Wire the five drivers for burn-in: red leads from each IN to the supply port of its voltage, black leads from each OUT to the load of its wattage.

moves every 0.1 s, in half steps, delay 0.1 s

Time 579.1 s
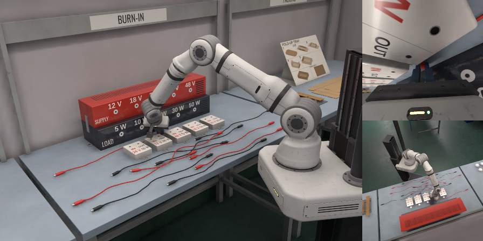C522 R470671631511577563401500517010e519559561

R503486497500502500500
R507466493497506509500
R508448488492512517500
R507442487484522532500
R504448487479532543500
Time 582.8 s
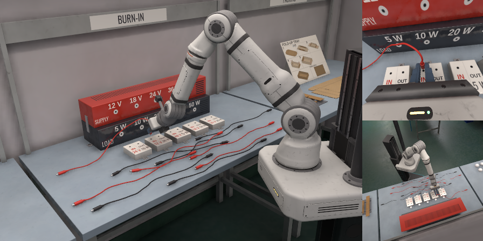C522 R461656601451565559578501563011e531537547

R501510499
R500510500
R500512500
R500514500
R500516500
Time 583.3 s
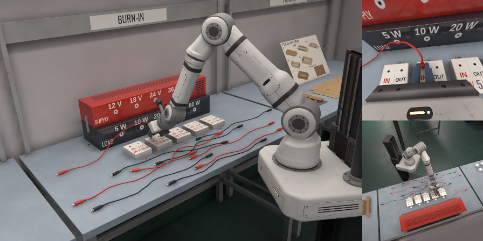C522 R461660601451565559578501563011e529539548

R500518500
R500520500
R500522500
hold
R500510500
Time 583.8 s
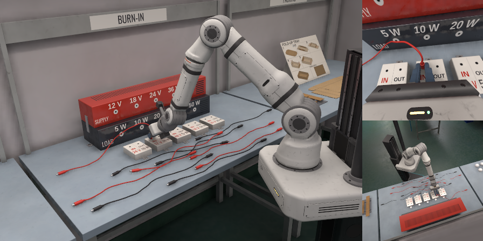C522 R461662601451564559578501563011e527541548

R501504499
R501500499
R501496499
R501494499
hold
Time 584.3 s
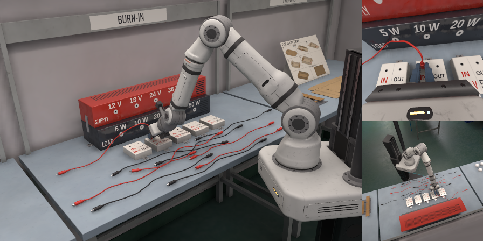C522 R461662601451565559578501563011e528541548

hold
R501500499
R501504499500500500512
hold
R501502499
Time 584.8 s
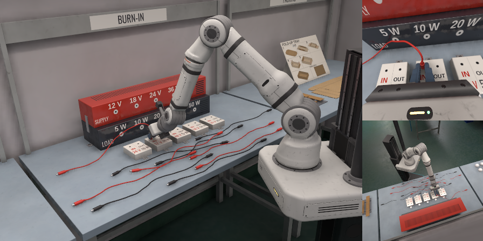C522 R461662601451565559578501563011e528541548

hold
hold
hold
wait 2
R504494496
R512484487
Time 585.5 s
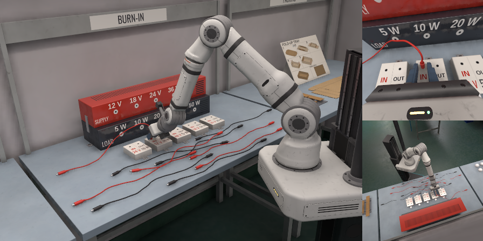C522 R461662601452565559578501563023e528541548

R530458468499500501500
R549434453492504503500
R562414462474514511500
R569408485455524516500
R578426515445532518500
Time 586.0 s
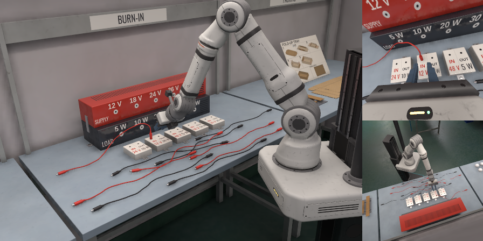C522 R473646592451570553581514556023e541528541

R583452536444538516500
R582476546444542511500
R578488545444542511500
R572496543445540509500
R571502541449538508500
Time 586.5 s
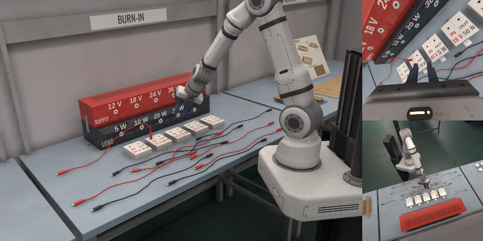C522 R494636602456585529590544508023e565517543

R571506538451538506500
R567504537449538505500
R567506537448538506500
R567512537448538506500
R564524534449534505500
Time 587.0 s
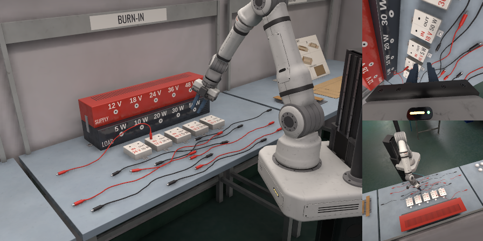C522 R513637612456590501580540455023e572518553

R556538530448530503500
R535560518443526502500
R516578506442518501500
R500576497452510499500
R495560493467506500500
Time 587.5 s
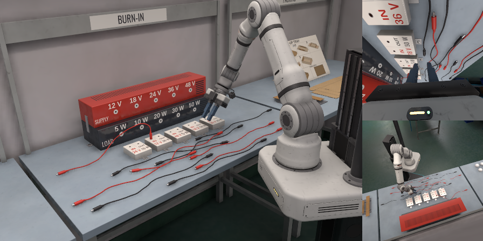C522 R523652617451581467564509424023e573531577

R495534493484504499500
R497516497
R499506499500500500500
R499504499
R500502500
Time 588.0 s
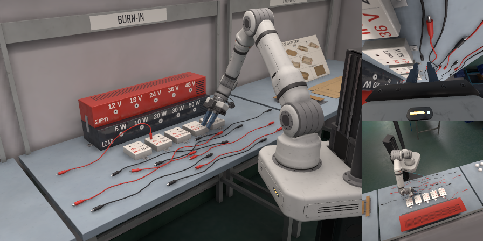C522 R522659616450577460563500422023e570540586

hold
hold
R490510493
R478520485
R475526483500498500500
R477524484
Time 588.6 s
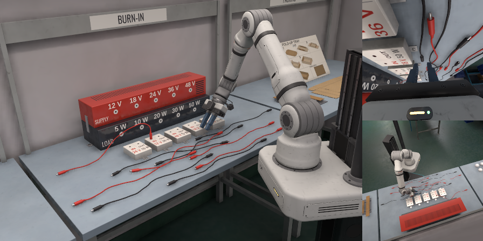C522 R520661614450577460563500422023e568541586

R477524484
R480524484
R485524486
R490524493
R497520497
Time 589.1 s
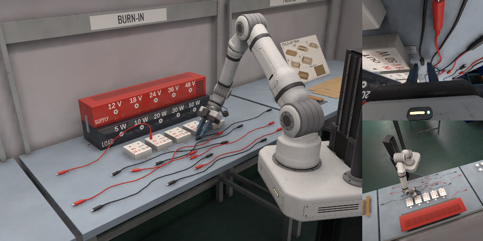C522 R514668610450577459563500423023e563545588

R500516500
hold
R500508500500500500477
hold
hold
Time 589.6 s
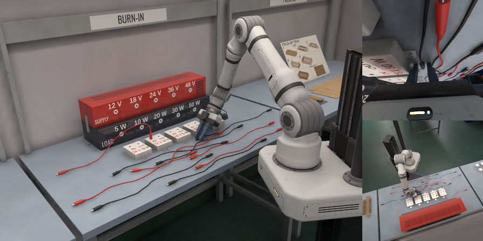C522 R513671610450576459563500423023e562547589

hold
hold
hold
hold
hold
hold
